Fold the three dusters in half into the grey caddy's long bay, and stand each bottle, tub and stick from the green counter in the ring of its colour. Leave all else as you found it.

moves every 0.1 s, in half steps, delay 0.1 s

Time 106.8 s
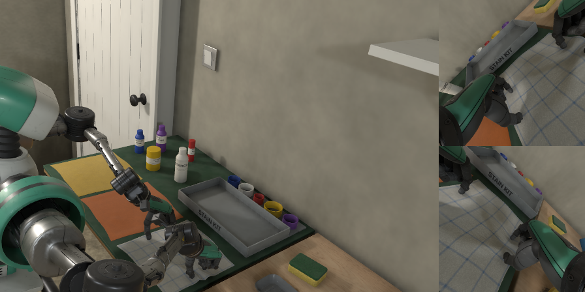C525 R511700476497600502564500577017t516526623i515573625m506544569r490540561l479540555e476627378 L477701513501600496415499447033t515488624i516424625m506457572r490460564l479461558e400642567

Rt500506500i501490499m500500497l500500498 Lt501484498i500509499m500500497r500500497
Rm500500497r500501497l500500498 Lt501484498i500507499m500500497r500500497l500500498
Rt500505500i500492499m500500497l500501498 Lt501487499i500507499m500500497r500500497l500500498
Rt500505499i500491498 Lt501489499i501508499m500500497l500500498
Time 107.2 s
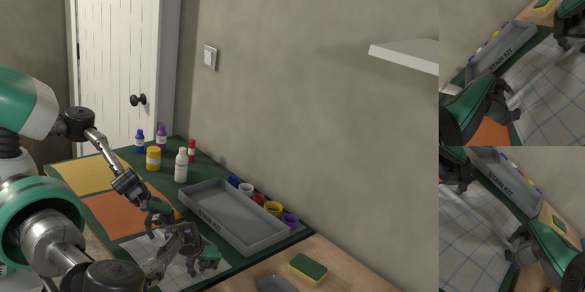C525 R511700476497600502564500577008t516532623i516566624m506544565r491541558l479540553e476627378 L477702513501600496415499447019t515478623i516431624m506457568r490460560l479461555e400642567

Rt500505499i501491498m500501498r499501499 Lt501490499i501508499m500500497r500499497l500499498
Rt500505499i501492499l500501499 Lt501489498i501506499m500500497l500499498
Rr499501499 Lt501489498i500504499m500499498
Rt500504499i500496499r500502499 Lt501489498i500504499m500499498r500499499l500499499
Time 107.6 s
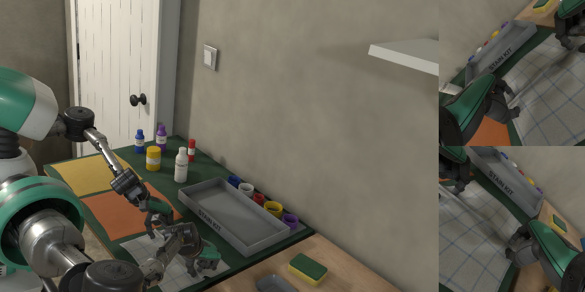C525 R510700476497600501564501577001t516536622i517558623m506545563r490542557l478542551e476627378 L476702513501600496415498447012t515474623i517439623m506456564r490460557l479460552e400642567

Rt500506499i500495499 Lt501489498m500499499l500499499
Lt501489498r499499499
Lt501489498i500502500r499499499l500499499
Rt501507499i501495499 Li500502500r499498499
Lt501489498i500502500
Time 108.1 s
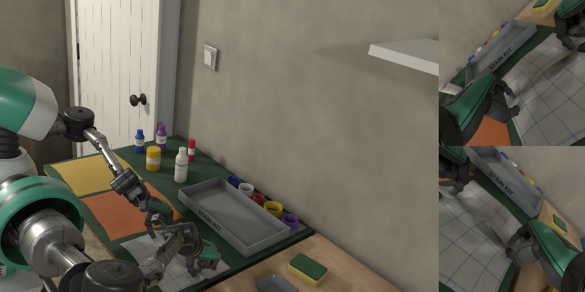C525 R510700476497600501564501577000t516536623i516556623m506545563r490543556l478542551e476627378 L476702513501600496415498447007t515471623i517443623m506455563r490458556l478458551e400642567

Rt501508498i501494498 Lt501489498i500503500
Ri501493498
Lt501489498i500503500
Lt501489497i500504499
Rt500509498
Rt500509497i501493498 Lt501489497i501504499
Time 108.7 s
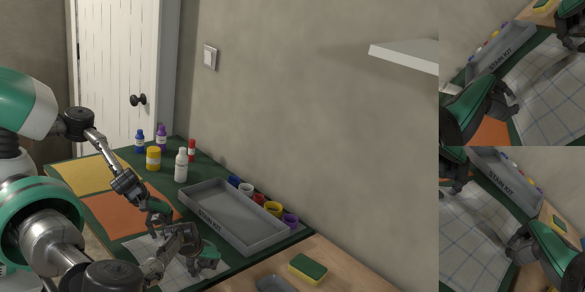C525 R510700476497600501564501577000t516537623i517555624m506545563r490543556l478542551e476627378 L476702513501600496415498447003t515468624i516445623m506455563r490457556l478458551e400642567

hold
Rt501510497i501493498
Li500504499
Lt500491498
hold
R501504501 L501506501
L501504501t501490498
R500500500 L501504501i501505499
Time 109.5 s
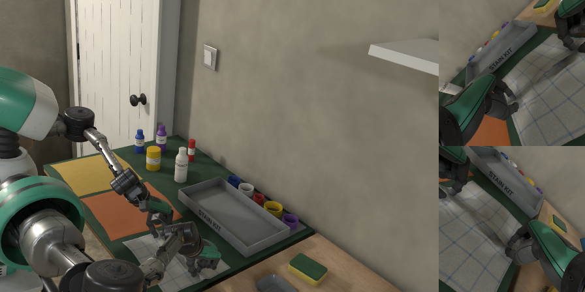C525 R510700476497600501564501577000t516537624i517555624m506545563r490543556l478542551e476627378 L477702513501600496415499447000t515465623i517445623m506455563r490457556l478458551e400642567

R499494499 L500500500
R500486500i501492497 L499492501i501506498
R501464499t500507498 L499474501t500491497
R501438499 L500452500i501507498
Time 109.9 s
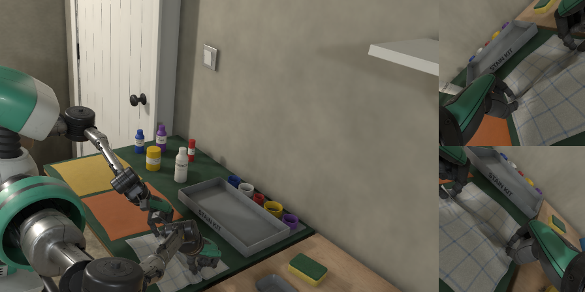C525 R510698476496600501564501577000t516539623i516555624m506545563r490543556l478542551e476625378 L477700513501600496415499447000t516461623i517446624m506455563r490457556l478458551e400642567

R500412500 L500422500
R500398503 L500402500e497454503
R505392509 L501388501e497446500
R509398519 L504392507t501492498e496450498
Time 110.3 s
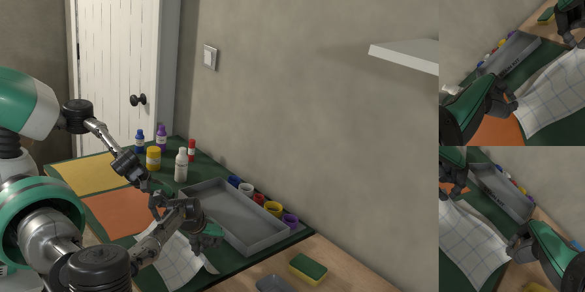C525 R511679476497600501564501577000t516540623i516555624m506545563r490543556l478542551e472618376 L477683513501600496415499447000t516462623i517446624m506455563r490457556l478458551e400636567

R516434532501500499500e533532518 L511426523e491466503
R523476539e536508532 L519466537501500499500
R525500545501500499500e524460540 L521486546t500491497i501508497
R522502550503500497500 L520488547503500497500
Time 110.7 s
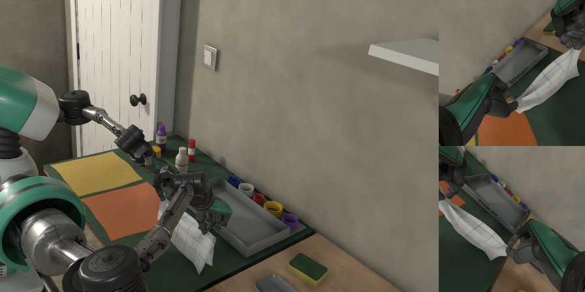C525 R514668483497600502564501577000t516540623i516555624m506545563r490543556l478542551e477621380 L480670518502600497415500447000t516461624i517446624m506455563r490457556l478458551e398629568

R527502567504500496500 L526494566502500496500
R538508585504500496500e531434592 L537506589503500494500
R548518595507500496500 L546516599503500494500
R554526592509500495500 L551524595504500493500
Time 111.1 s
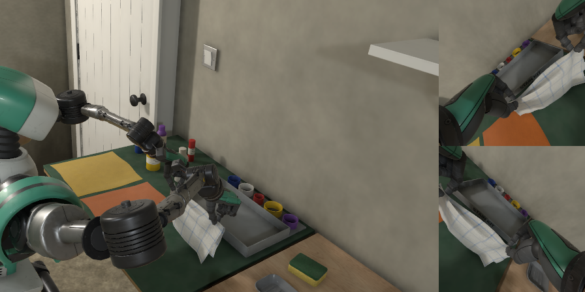C525 R521669498499600504564498577000t516540623i516555624m506545563r490543556l478542551e481607394 L486670534504600499415503447000t516461624i516446624m506455563r490457556l478458551e394630571

R557532578509500495500 L554532581504498493500e500520503
R559538563507500493500 L556538566504498493500e507518496
R558542550507500493500 L558542553504500493500e517520489
R555540544507500493500 L555542547505500490500
